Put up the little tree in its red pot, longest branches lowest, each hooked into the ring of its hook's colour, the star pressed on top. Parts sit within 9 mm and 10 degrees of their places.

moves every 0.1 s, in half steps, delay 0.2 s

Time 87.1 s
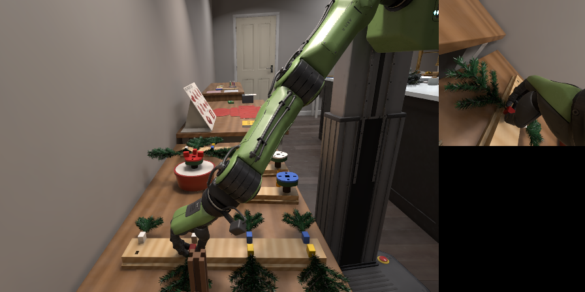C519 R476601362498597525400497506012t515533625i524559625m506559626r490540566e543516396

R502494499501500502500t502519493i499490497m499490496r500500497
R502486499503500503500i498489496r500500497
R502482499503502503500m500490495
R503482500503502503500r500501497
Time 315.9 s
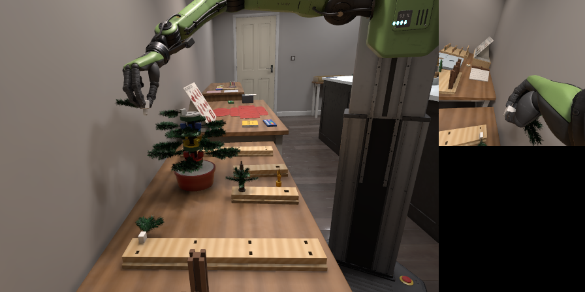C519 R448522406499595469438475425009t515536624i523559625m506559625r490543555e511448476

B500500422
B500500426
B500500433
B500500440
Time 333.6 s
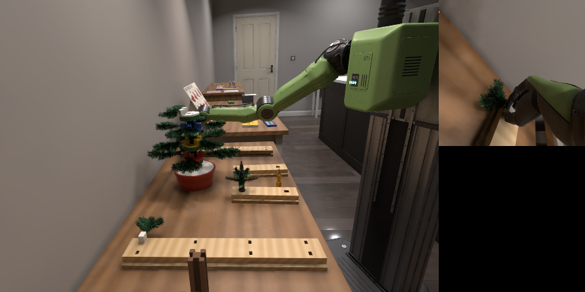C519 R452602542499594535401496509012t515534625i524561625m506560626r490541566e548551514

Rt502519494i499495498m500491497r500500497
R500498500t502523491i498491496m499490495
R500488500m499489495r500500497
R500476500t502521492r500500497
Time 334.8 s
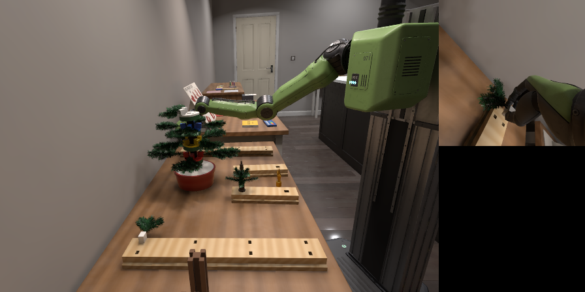C519 R451590541499593537401495509009t515536624i524560625m506560625r490541558e548550516

R475398450502488509500
R477400438501486507500
R480406432499486508500
R483416435499486508500
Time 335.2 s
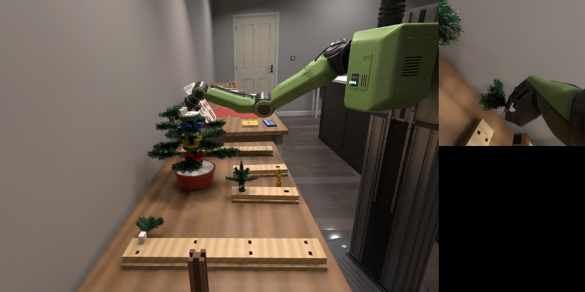C519 R446570535492592538401490503009t515536624i524560625m506560625r490542556e545546514

R488432444500488506500
R493446456500490506500
R497468473
hold
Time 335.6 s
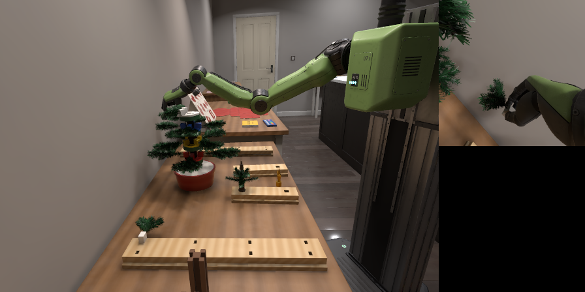C519 R442552521483591537401485493009t515536624i524560625m506560625r490542556e540542508

R499500498
hold
B500500499
B500500489
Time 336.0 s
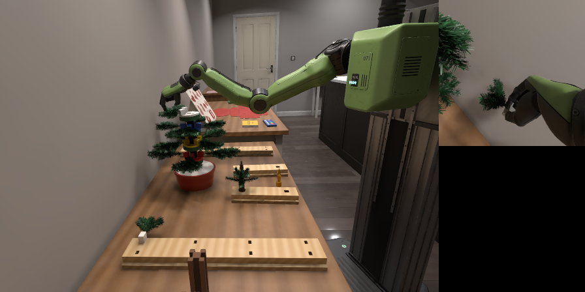C519 R442548518481591536402483491009t515536624i524560625m506560625r490542556e539541506

B500500472
R501500504 B500500455
R502500506 B500500450
B500500456
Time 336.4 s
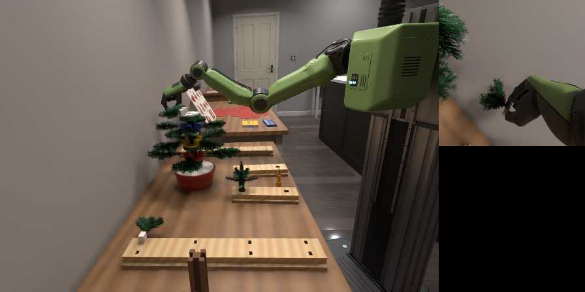C519 R444548524482591537402483494009t515536624i524560625m506560625r490542556e541541509

B500500474
R498500494
R498500494
hold
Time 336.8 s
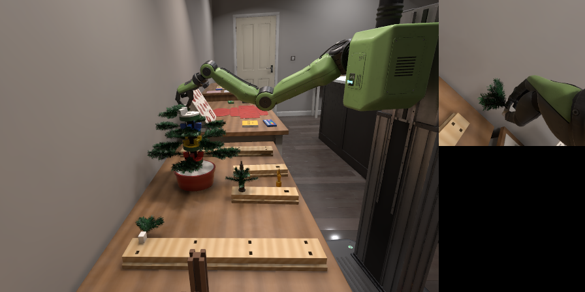C519 R455549548487591539402483506009t515536624i524560625m506560625r490542556e549541521

hold
hold
R494484476500496500500
R489470451498490501500
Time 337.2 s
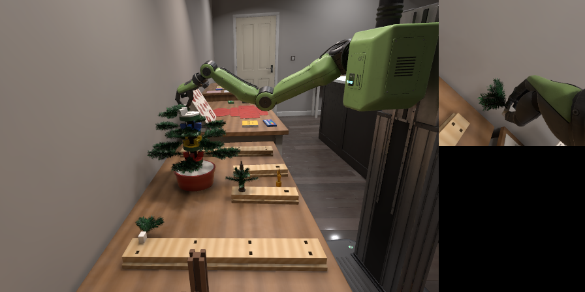C519 R454549547487591539402483506009t515536624i524560625m506560625r490542556e549541521

R486456427500484503500
R486450414498482504500
R486444403498480504500
R488442396497478503500
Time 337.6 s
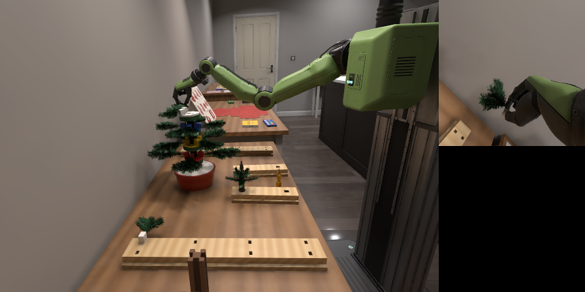C519 R452543539483591538402482500009t515536624i524560625m506560625r490542556e547540517

R494444391497476503500
R499446387498476501500
R506456386499476498500
R509464383497474497500
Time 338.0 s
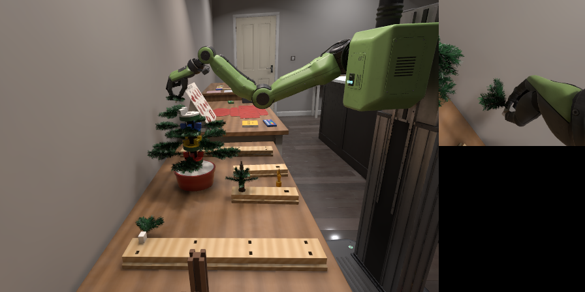C519 R450532517475591533403479485009t515536624i524560625m506560625r490542556e542536506

R515474380498474494500
R520480381499474493500
R528488380499472490500
R533492380499472490500t502520493i498489496r500501500
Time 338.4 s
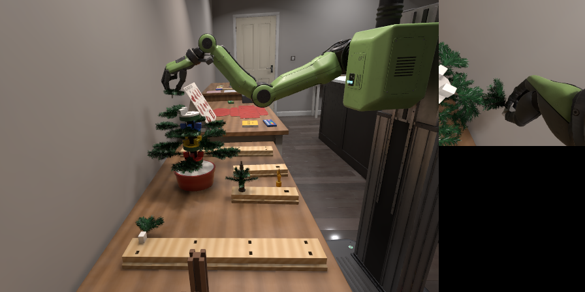C519 R451524493472592527407481467009t515536624i524560625m506560625r490542556e539533493

R540496382499472490500
R544500389501472489500
R546508404502474487500
R546516425502478487500
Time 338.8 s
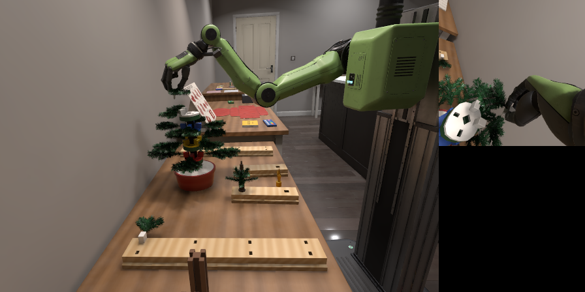C519 R458522469473594521415487449009t515536625i524560625m506559625r490543556e540531479

R541526453502482487500
R533530477504488489500
R517522493
R506510498
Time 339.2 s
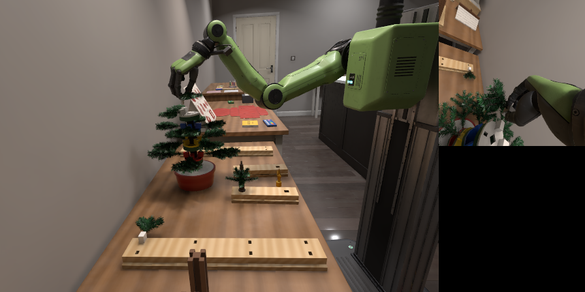C519 R467525453478596519424495436009t515536625i524559625m506559625r490543556e542532469

hold
hold
hold
hold
